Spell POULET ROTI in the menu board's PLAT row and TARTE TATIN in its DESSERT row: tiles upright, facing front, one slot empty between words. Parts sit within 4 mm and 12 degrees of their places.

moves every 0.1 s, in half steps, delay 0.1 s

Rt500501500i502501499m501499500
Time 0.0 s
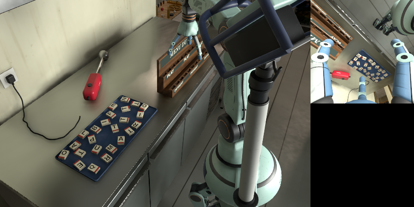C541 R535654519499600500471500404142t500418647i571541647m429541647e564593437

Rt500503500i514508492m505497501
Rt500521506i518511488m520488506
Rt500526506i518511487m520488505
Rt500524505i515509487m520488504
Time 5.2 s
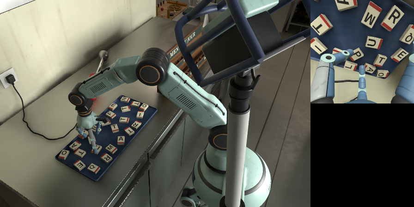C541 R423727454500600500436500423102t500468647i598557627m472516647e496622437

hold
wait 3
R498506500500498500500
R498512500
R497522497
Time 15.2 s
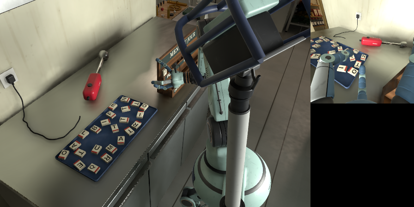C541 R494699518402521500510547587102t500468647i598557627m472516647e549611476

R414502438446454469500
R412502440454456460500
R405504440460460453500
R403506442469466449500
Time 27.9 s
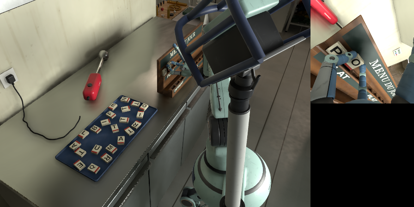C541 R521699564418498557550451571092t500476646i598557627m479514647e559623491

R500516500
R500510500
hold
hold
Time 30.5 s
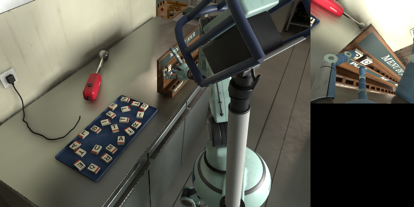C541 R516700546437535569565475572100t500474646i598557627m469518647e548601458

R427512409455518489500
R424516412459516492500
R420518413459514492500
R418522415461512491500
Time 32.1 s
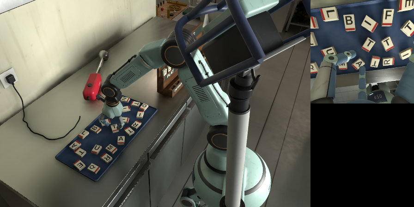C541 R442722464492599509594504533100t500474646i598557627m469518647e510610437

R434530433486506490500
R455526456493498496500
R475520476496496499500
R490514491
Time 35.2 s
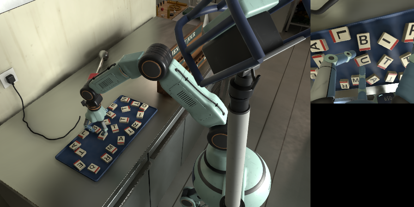C541 R427732470493600506595505530100t500474646i598557627m469518647e499621443

R500510502
R502506499
R507504496m499500500
R510504494m498501500
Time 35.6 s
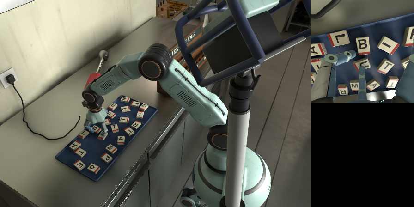C541 R427734471491599507595507530099t500474646i598557627m470517646e499621443

R510500494m496503500
R513488499499500498500m494504501
R516478504497500495500m493505501
R521476507494500492500m498501501
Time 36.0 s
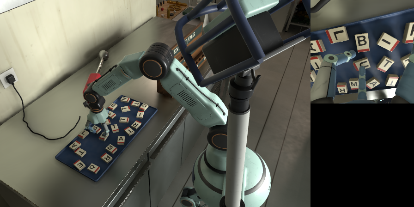C541 R429732470492599506595506530102t500474646i598557627m467519646e501619442

R525484508489500487500m502499500
R521492507491500487500m504497500
R513498505
R508500502499500498500
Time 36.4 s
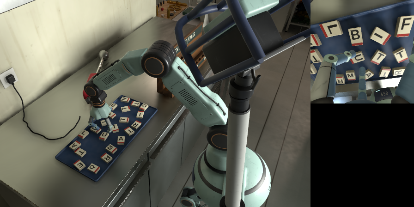C541 R434729471499600500596501529101t500474646i598557627m468519647e502619444

hold
hold
R500500500
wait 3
R500504500
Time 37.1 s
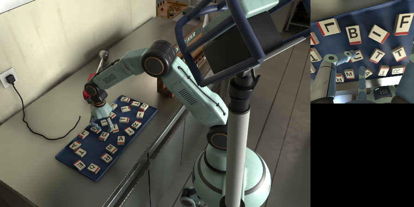C541 R435729471500600500596500529101t500474646i598557627m469518647e502619444

R500508500
R500518500
R500524500500498500500
R500526500
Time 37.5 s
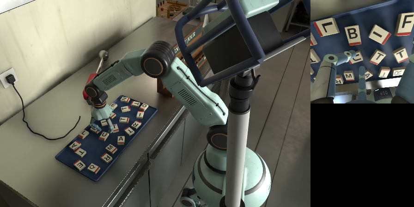C541 R435732471500600500596500530101t500474646i598557627m469518647e501620445

R500524500
R500520500
R500512500
R500506500
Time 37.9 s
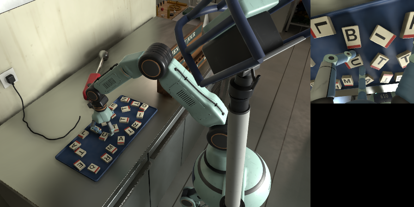C541 R435737471500600500595500530101t500474646i598557627m469518647e499622445

hold
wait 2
Rt500502500m510494500
hold
Rt500501500
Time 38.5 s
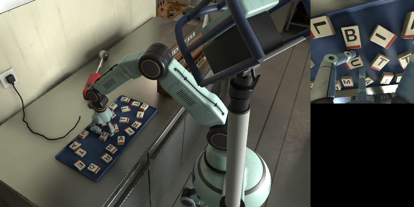C541 R435737471500600500595500530097t500475646i598557627m473516647e499623445

Rm505498499
Rt500502499m506497498
Rt500504499m507495498
Rt500506498m507494497
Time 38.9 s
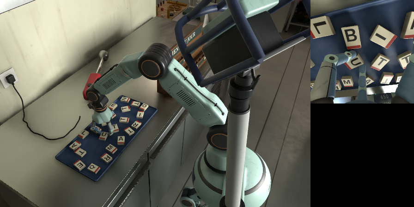C541 R435737471500600500595500530093t500475647i598557627m478514647e499623445

Rt500507498m506493497
Rt500507498m505491497
Rt500508498m503490497
hold
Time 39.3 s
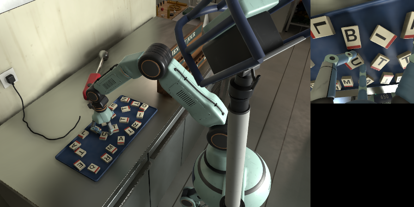C541 R435737471500600500595500530092t500475647i598557627m480514647e499623445

hold
R502488500
R505470503500500502500
R516448512494492507500
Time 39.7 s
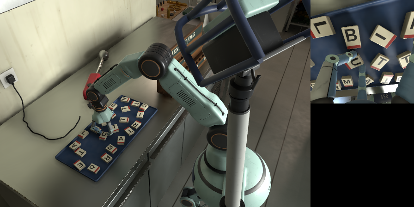C541 R435735472500600500595500530093t500476647i598557627m477513647e501621445

R529430523487480511500
R552416539480472516500
R575412549476468521500
R589416558479470528500
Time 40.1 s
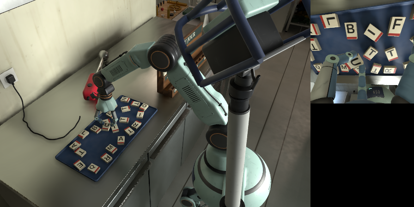C541 R443720477490599489589514544093t500476647i598557627m477513647e515610448

R596424562482476531500
R600434563486482532500
R602442563492484535500
R602450563499488539500
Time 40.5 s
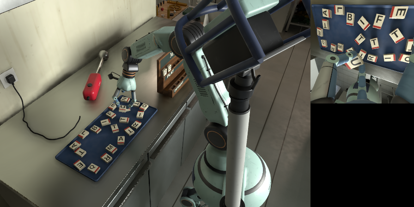C541 R464704490470592475574539555093t500476647i598557627m477513647e532602449

R604454566504492542500
R604458566510496544500
R604464566518500543500
R601470567527504543500
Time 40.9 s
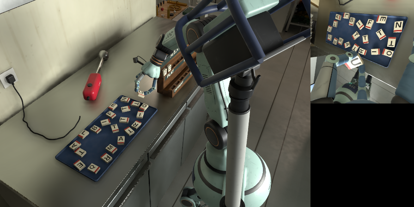C541 R485693504443579477555557561093t500476647i598557627m477513647e544598448

R599474569531506542500
R597478575540506540500
R594482578546508538500
R592488582555510536500
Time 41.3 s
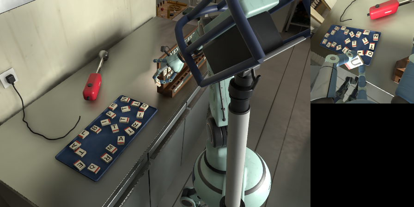C541 R506687521420560499540555573093t500476647i598557627m477513647e552598453

R587492584562510531500
R577498590568512525500
R568504594574512518500
R555514597578512510500
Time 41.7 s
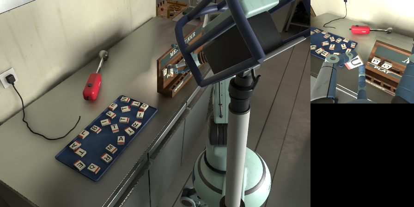C541 R524685540411535529538524589093t500476647i598557627m477513647e561603466

R540520598579514505500
R522528596581514497500
R506534588578514492500
R485538579557508493500
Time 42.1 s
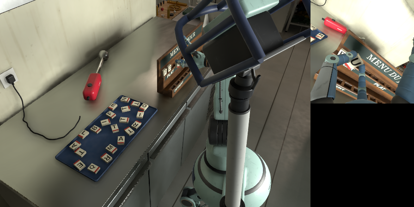C541 R533688562414509551546471584093t500476647i598557627m477513647e566616484

R474540568532500495500
R473534545515496497500
R478522524504496499500
R486510509
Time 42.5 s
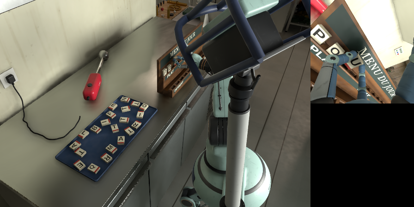C541 R529695574415500552546452575093t500476647i598557627m477513647e565626494

R491504502
hold
R498502500
hold
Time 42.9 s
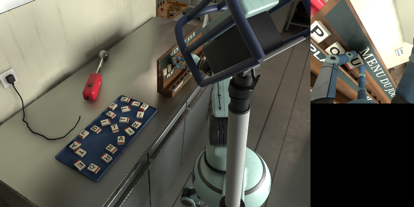C541 R528696575414500552545452575093t500476647i598557627m477513647e565627494

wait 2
R498500500504500499500
R499502498507500498500
R499506498514498495500
R499508498518498494500
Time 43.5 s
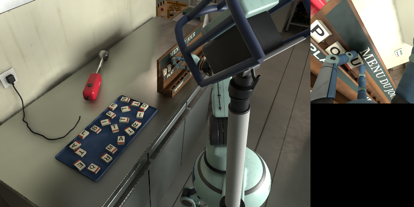C541 R528697575414499552545449574093t500476647i598557627m477513647e565627495

R498514500511500496500
R498518500
R498518500
R500518500
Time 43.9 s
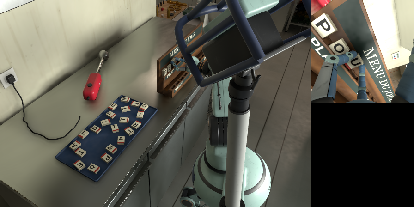C541 R527700575414498551543443570093t500476647i598557627m477513647e565630497

R500514500
R500508500
hold
hold
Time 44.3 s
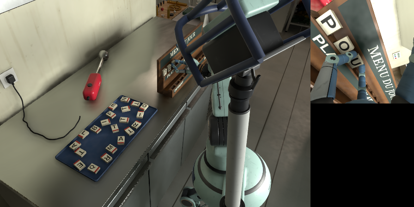C541 R527702575414498551543443570093t500476647i598557627m477513647e565631498

hold
Rt500493500m488507500
Rt500490499m489506499
Rt500488499
Rt500497500m494504499
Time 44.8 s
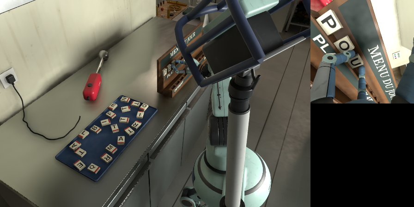C541 R527702575414498551543443570105t500468646i598557627m468518646e565631498

Rt500504501m500501500
Rt500511501m502499501
hold
Rm502499500
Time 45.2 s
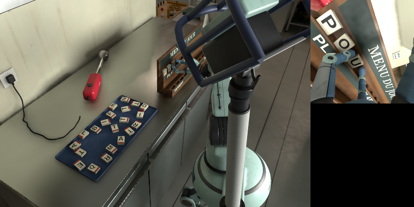C541 R527702575414498551543443570100t500475647i598557627m467518647e565631498

hold
Rm501500500
hold
hold
R502498490
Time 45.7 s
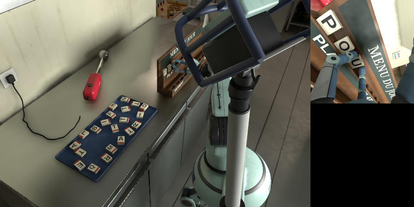C541 R527702575414498551543443570098t500477647i598557627m469518647e565631498

R503496478496502501500
R498490456485500503500
R489484436474496504500
R478480419455486508500
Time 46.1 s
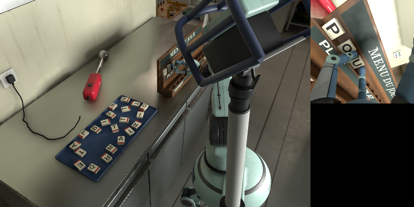C541 R527701570414500552544447573098t500477647i598557627m469518647e565628495

R468478410436478511500m505493498
R459476406428476509500m502498499
R450478402429476506500
R439480403431474498500m500501500
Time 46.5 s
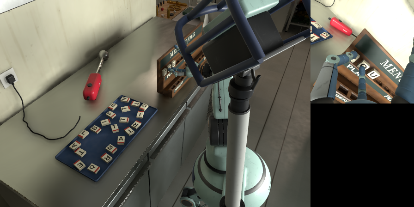C541 R519697548408514535534491593097t500478647i598557627m470517646e561613481

R430482407430470492500
R425484418434470482500
R417488425436468474500
R409494433440470465500
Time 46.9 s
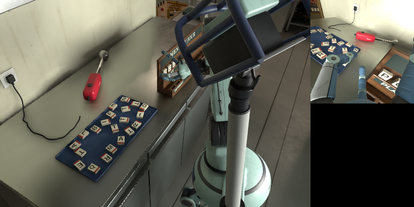C541 R504694528406533504517536592098t500477647i598557627m470518646e552606470

R403498442446474458500
R399502449454478452500
R396506455461482448500
R391512457470490445500
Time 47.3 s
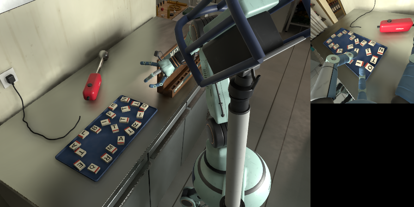C541 R483694515423557470518563575098t500477647i598557627m470518646e541606466

R387518458479498443500
R386522460487504443500
R384528462493510443500
R386532460500518447500
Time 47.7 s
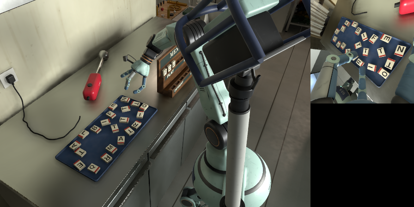C541 R459699505453578460544561566098t500477647i598557627m470518646e525612464

R387536458507524452500
R386540454514530458500
R387544448517534463500
R392548443522536470500
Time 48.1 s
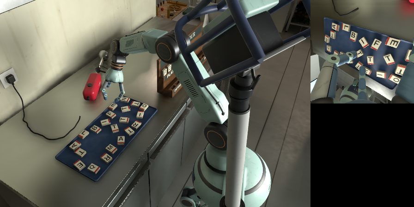C541 R435708496477593471573536558098t500477647i598557627m470518646e508621460

R395552440524538477500
R400554435525540481500
R409556433526542488500
R429552438525544491500
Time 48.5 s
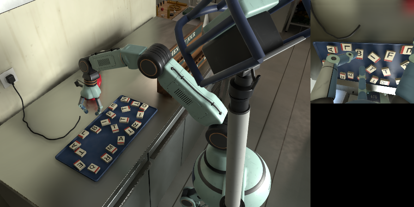C541 R413719484489599493591513538098t500477647i598557627m470518646e493633451

R452540452523540497500
R473530469516528500500
R485522484
R493514494502504500500
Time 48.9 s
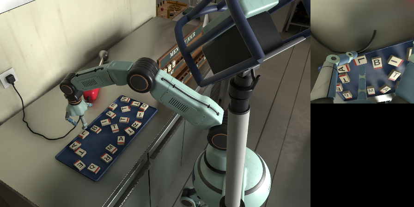C541 R404727475492599509598507516098t500477647i598557627m470518646e487638445

R499506498
R500502498
hold
hold
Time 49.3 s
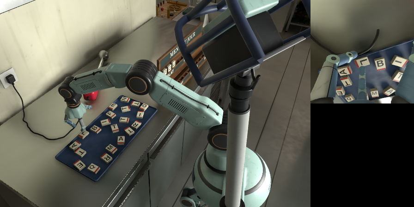C541 R403729474492599509599507516098t500477647i598557627m470518646e486639444

hold
hold
R502508500500502500500
R504518499498504500500
R504522499499504498500
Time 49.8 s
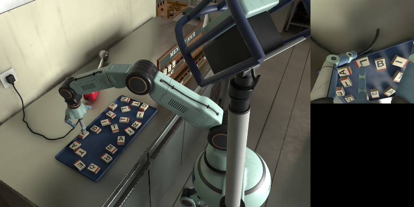C541 R403731474492599509599507514098t500477647i598557627m470518646e486639444

R502520500
R500516500500502500500
R500510498
R505506495m499500501
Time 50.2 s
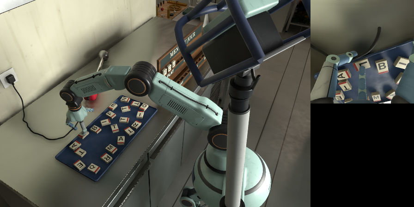C541 R404734474493599509599506513097t500477647i598557627m470517646e485640445

R510504494m498501502
R514504491m495502503
R517504490m492505503
R516504492m489507503
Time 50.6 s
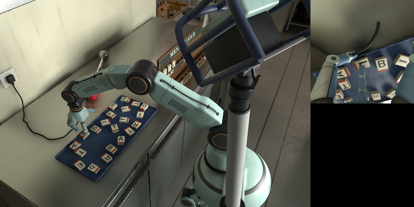C541 R406734472493599509599506512096t500477647i598557627m471516646e487637444

R514502493m487509503
R515492497498500500500m486510502
R516484500497500497500
R522480503492498492500m497503499
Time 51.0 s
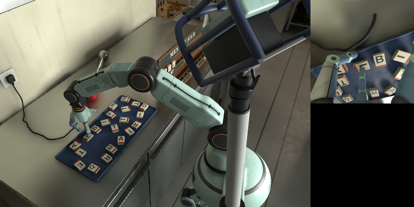C541 R410732472494600507599505512106t500477647i598557627m459525649e489634444

R524482504488498489500m507495498
R520490503490500491500m510493498
R514498501493500494500m509494499
R510500502
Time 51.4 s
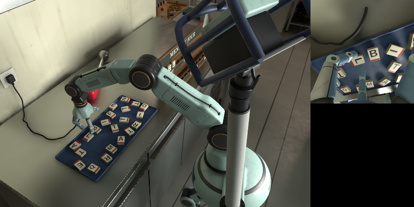C541 R414730472500600500599500513100t500478647i598557627m466520647e490634446

R504500501
hold
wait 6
R500498500
hold
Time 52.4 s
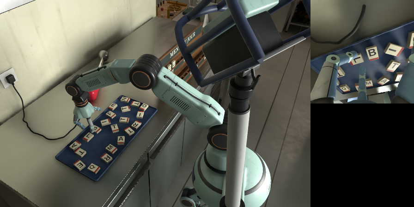C541 R415729472500600500599500513098t500477647i598557627m469518647e490634446

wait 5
R498500500
R498502500500498500500
hold
hold
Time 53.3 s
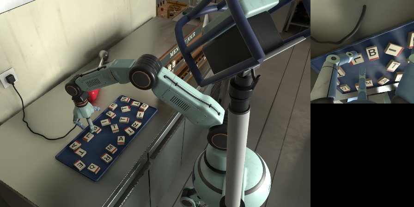C541 R414730472500600500599500514098t500477647i598557627m469518647e490634446

hold
hold
hold
hold
hold
R500498500
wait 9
R500500500502502500500
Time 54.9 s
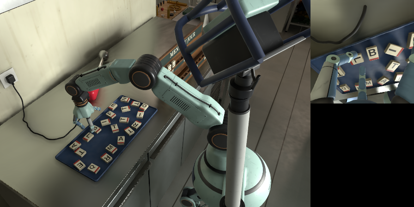C541 R414729472500600500599500514098t500477647i598557627m469518647e490634446

hold
R500500500500500500500
hold
hold
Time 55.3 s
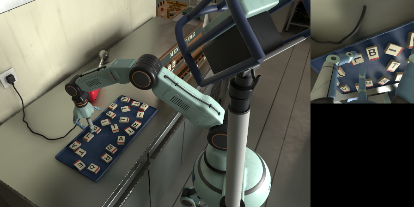C541 R414729472500600500599500513098t500477647i598557627m469518647e490634446

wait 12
R505500495
R511500490498500500500
R511500490
R510500492
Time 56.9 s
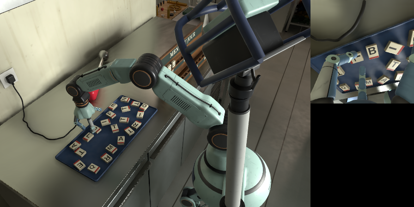C541 R416729471500600500599500513098t500477647i598557627m469518647e491632445

hold
R502498499
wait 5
Rt500492500m502499500
Rt500491500
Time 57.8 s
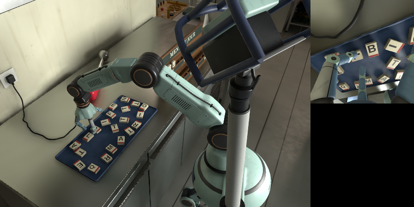C541 R417729470500600500599500513098t500477647i598557627m469518647e491631445

hold
hold
hold
Rt500499500
hold
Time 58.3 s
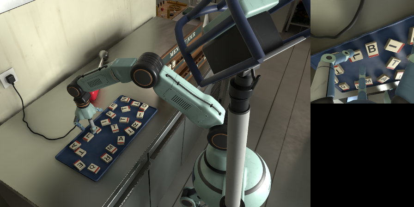C541 R417729470500600500599500513103t500468647i598557627m471517647e491631445

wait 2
R502504499
R505510497500504500500
R505516497500514500500
R505520497502522500500
